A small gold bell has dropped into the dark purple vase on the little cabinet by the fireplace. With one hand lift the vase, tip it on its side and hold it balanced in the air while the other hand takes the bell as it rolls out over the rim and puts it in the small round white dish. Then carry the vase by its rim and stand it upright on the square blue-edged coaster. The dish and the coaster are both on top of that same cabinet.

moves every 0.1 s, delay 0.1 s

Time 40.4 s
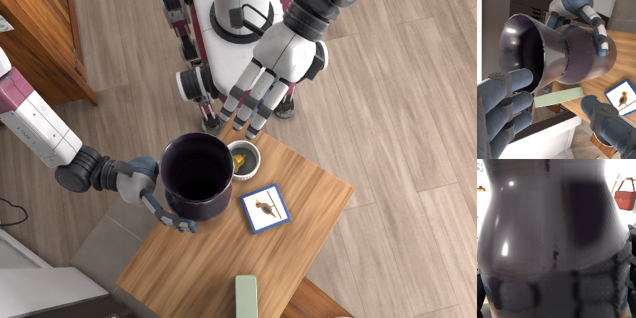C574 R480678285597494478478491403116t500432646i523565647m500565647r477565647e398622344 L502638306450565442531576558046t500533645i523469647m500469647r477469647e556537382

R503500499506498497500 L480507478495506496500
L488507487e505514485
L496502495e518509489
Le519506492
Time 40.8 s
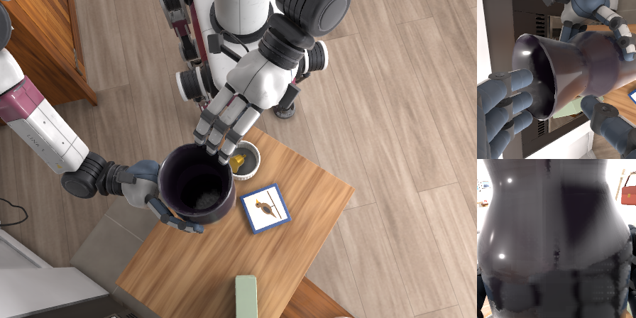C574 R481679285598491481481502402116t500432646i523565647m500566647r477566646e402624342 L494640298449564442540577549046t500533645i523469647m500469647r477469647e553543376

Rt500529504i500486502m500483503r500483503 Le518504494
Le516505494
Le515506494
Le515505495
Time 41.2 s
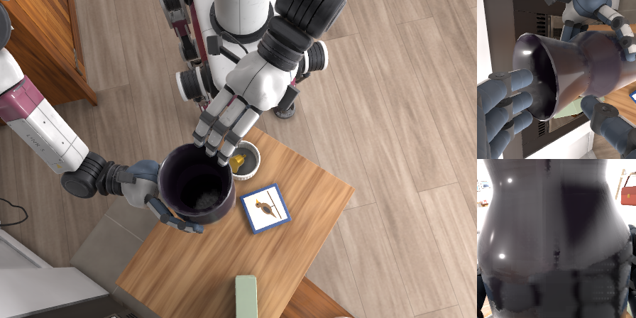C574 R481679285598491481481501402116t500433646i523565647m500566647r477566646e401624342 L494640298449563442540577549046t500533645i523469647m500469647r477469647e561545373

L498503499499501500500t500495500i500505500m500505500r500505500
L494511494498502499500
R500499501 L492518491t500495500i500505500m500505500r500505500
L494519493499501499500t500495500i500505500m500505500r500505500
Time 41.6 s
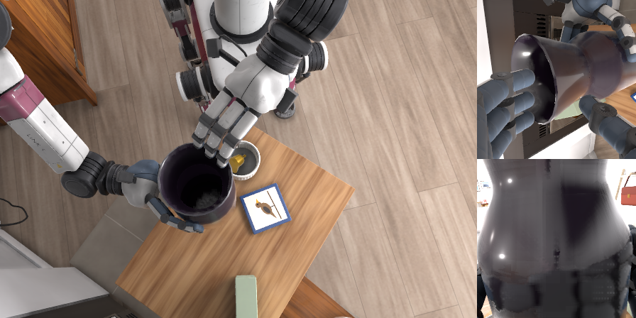C574 R481679285598491481481501402116t500432646i523565647m500566647r477566646e402624342 L493642297448563442541578548040t500530645i523472647m500472647r477472647e563549370

L497516498t500495500i500505500m500505500r500505500
L499511500t500498500i500501500m500501500r500501500
L500507500t500490498i500505499m500505499r500505499
Lt500498500i500502500m500501500r500502500
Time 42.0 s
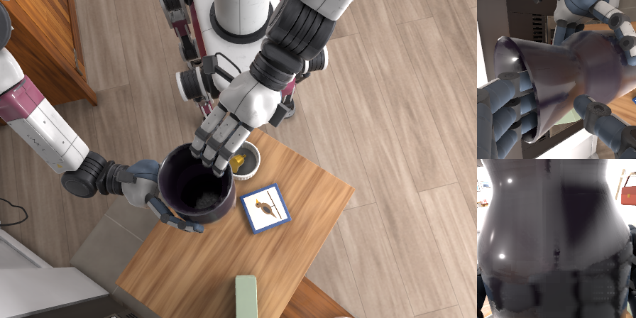C574 R481679285598491481481501402116t500432646i523565647m500566647r477566646e401624342 L491649295448563442542578547030t500525645i523477647m500477647r477477647e561554366

Lt500491498i500505499m500505499r500505499
Lt500499500i500501500m500501500r500501500
Rt500528504r500482503 Lt500491497i500505499m500505499r500505499
Lt500484493i500509497m500509497r500509497
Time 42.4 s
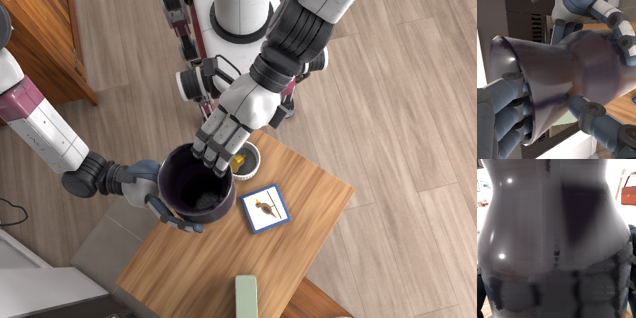C574 R481679285598491481481501402116t500432646i523565647m500566647r477566646e401624342 L491649294448563442542578547021t500519644i523480646m500480646r477481646e561555366

Lt500478490i500513496m500512496r500512496
Lt500484493i500510496m500509497r500509497
R500498500501500500500 Lt500487495i500513496m500506499r500509498
Lt500487494i500515495r500510497
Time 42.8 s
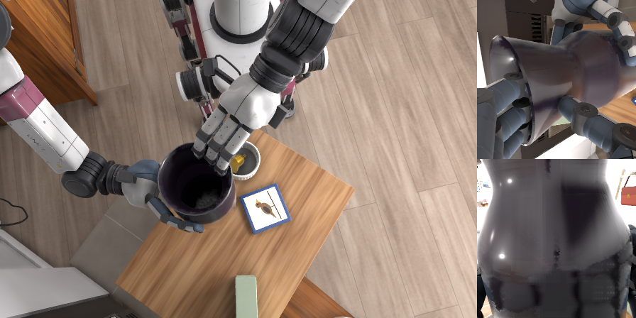C574 R481679285598491481481501402116t500432646i523565647m500566647r477566647e401624342 L491650294448563442542578547003t500510641i523482646m500489643r477485645e561555366

Lt500486494m500505499r500511496
Lt500485493i500516495m500506498r500512496
hold
Li500516494
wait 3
L500500501
hold
hold
R501499500t500515503i500492502m500490502r500490502
Rt500501500i500499500m500499500r500499500
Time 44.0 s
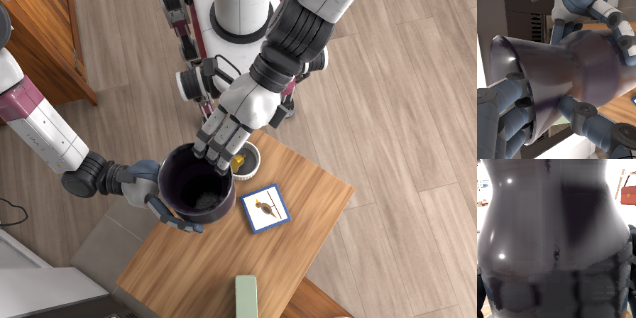C574 R481679285598491481481501402116t500432646i523565647m500566647r477566646e401624342 L492649294449563442542577547002t500511642i523483646m500491644r477487646e561555366

Rt500499500i500501500m500501500r500501500
Rt500498500i500503500m500503500r500503500
Rt500497500i500504500m500504500r500504500
R499501501t500496500i500507500m500507500r500507500 Lt500485494i500513495
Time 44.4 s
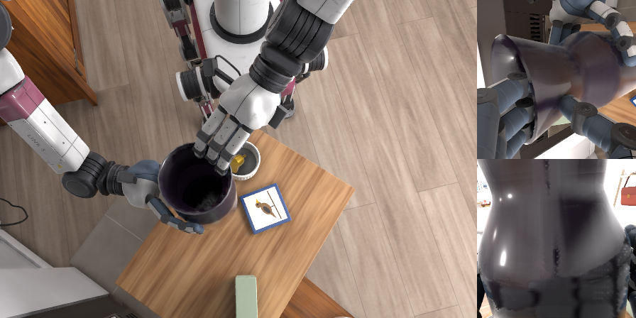C574 R481679285598490481481501402121t500429645i523567647m500568646r477568646e402624342 L491650295449564442542577547002t500511642i523485646m500491644r477487646e561555366

Rt500489496i500512496m500512496r500512496 Lt500483493i500514495m500506498r500513495
Rt500489495 Li500514494
Rt500489494i500507497 Lt500483492r500513494
Rt500496498
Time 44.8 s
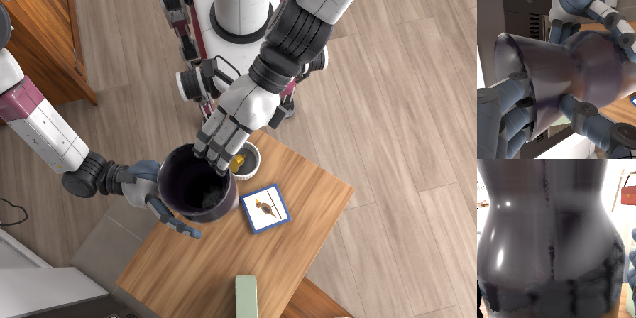C574 R481679285598491481481502402126t500420642i523577644m500578644r477578644e401624342 L491650295449564442543577548003t500512643i523485647m500491645r477486647e561555366

Rt500499500
Rt500502501 L500497501
hold
hold
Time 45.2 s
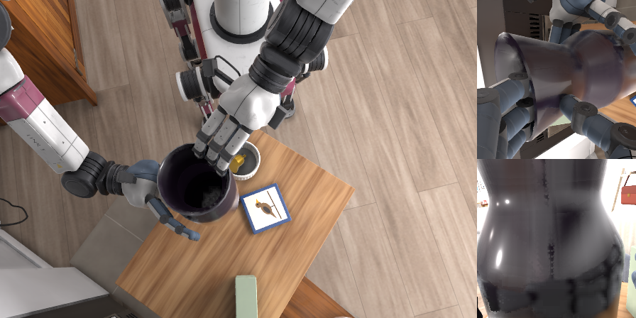C574 R481679285598491481481502402126t500417641i523581643m500581642r477581642e402624342 L491650295449564443543577548003t500512643i523485647m500491645r477486647e560555366

R497500501t500493495i500507495m500507495r500507495
R492500502t500485489i500515490m500515490r500515490
R484501503
R477501504e489501508
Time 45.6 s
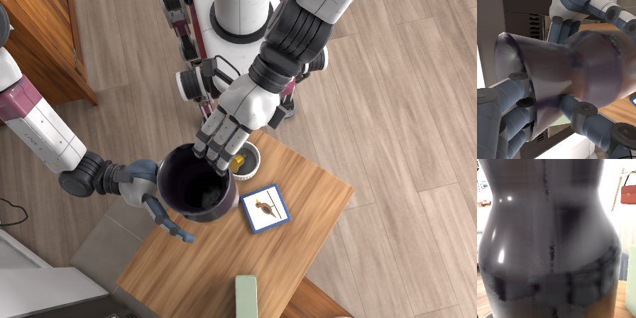C574 R479679285598491481481502402126t500410636i523589637m500590637r477590637e401623343 L491650295449564443543577548003t500512643i523485647m500491645r477486647e560555366

R472502505i500504497 L503498501
R469502506 L510498501e516501499
R468501506500500503500 L519499500
R471499506500499506500 L527499500
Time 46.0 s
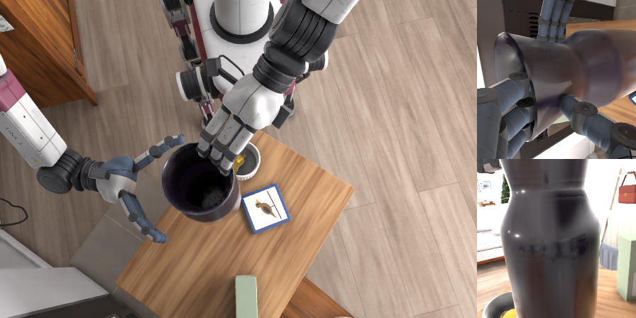C574 R467680288598491481481502402126t500403630i523596633m500595633r477595633e396623346 L494650295449564442543577547003t500512643i523485647m500491645r477486647e563555366

R473496506501499509500 L533499500
R474493505501499512500 L537499500
R477492504501499513500 L539500499498500502500
R481492503501498513500 L538502500
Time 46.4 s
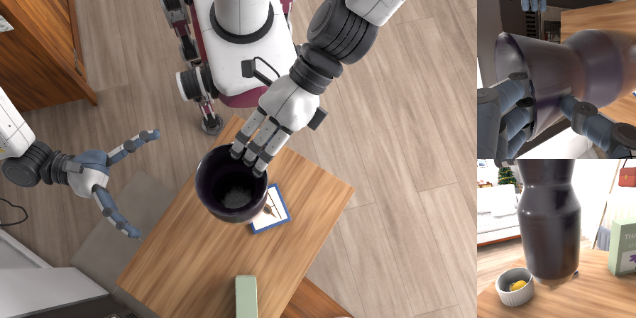C574 R455679290598506481481501402126t500403630i523596633m500595633r477595633e389616350 L508651294449564442543577547003t500512643i523485647m500491645r477486647e576556366

R485494503502498511500e492477505 L533505500i500513494m500506497r500515493
R490495502501499508500e496481502 L526509500
R494497501500500505500e498488501 L518512500
R497499501500500502500 L511513500
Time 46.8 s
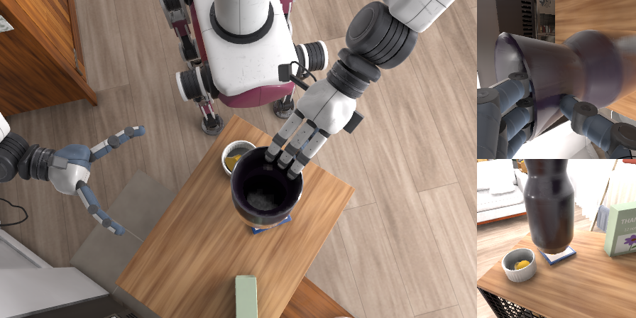C574 R450677291597520483483500401126t500403630i523596633m500595633r477595633e385607353 L521655293448563442542578547003t500512643i523485647m500491645r477486647e590561366

L506512501
L503508501
R501499500 L502504501
hold
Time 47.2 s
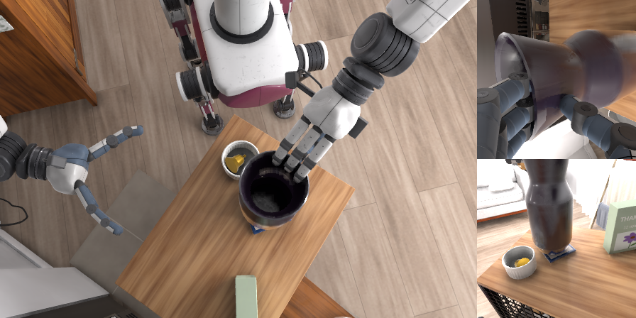C574 R449677291596521483483500401126t500403630i523596633m500595633r477595633e384605353 L523660293448563442542578547003t500512643i523485647m500491645r477486647e593565365

hold
hold
L500499500
L500501499498500502500
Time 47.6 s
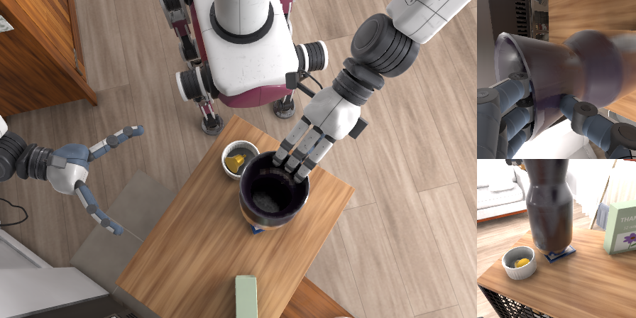C574 R449677291596521483483500401126t500403630i523596633m500595633r477595633e385605353 L523660293448563442542578547003t500512643i523485647m500491645r477486647e594566365

L500502498
L500502498498500502500t500484493
L500502498
L500503499
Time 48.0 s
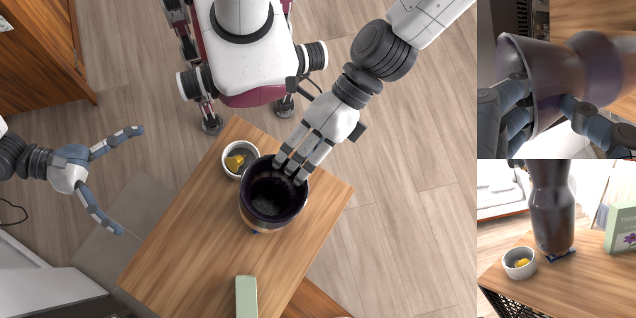C574 R449677291596521483483500401126t500403630i523596633m500595633r477595633e385605353 L523662292447562441541579546003t500512643i523485647m500491645r477486647e595568364

L500503500
L500503501
L500504501t500488495i500511495m500504497r500513493
L500506500t500489496i500510496m500504498
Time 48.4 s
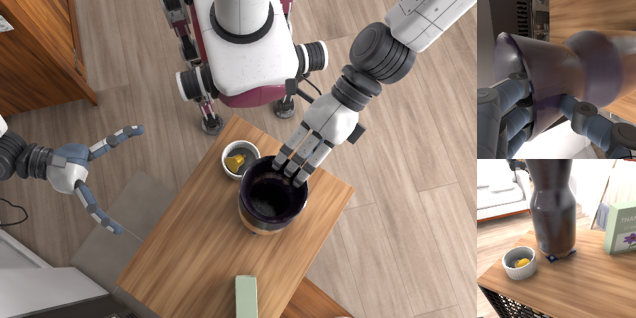C574 R449677291596521483483500401126t500403630i523596633m500595633r477595633e385605353 L523663292447561441541579546002t500511643i523485647m500491645r477486647e595570363

L500500499500500500500t500487495i500512495m500505497r500514493
Lt500486495i500514495m500507497r500516493
L499500499t500486494i500513495
L500500501499500501500r500515493
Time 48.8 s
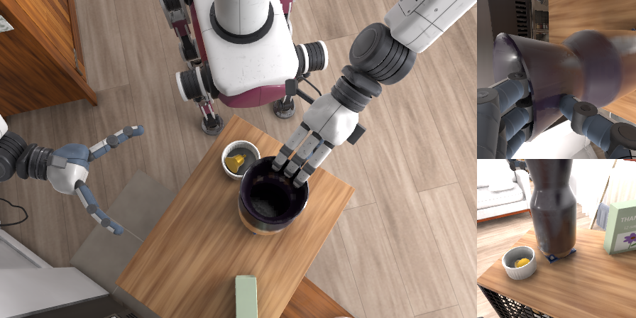C574 R449677291596521483483500401126t500403630i523596633m500595633r477595633e385605353 L523663292448562441541579546003t500511643i523485647m500491644r477486646e595570363

hold
hold
Lt500489496i500510496m500505498r500511495
L500500500499499501500t500496499i500503499m500502500r500504499
Lt500501500i500499500m500499500r500499500
